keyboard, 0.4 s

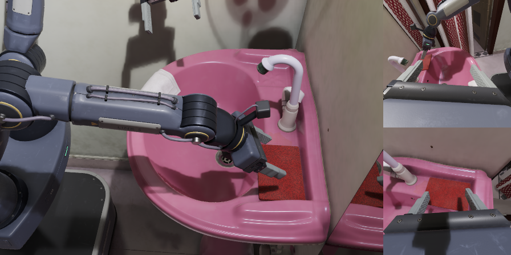R 171 683 496, 71 69 14, 19 0 -98, 82. L -43 544 775, 11 39 -91, -92 39 6, 110. Camera 765, 0 77 64, 100 0 0

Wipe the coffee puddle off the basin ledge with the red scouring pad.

R> a58 r35 s5 i1 l6 z28
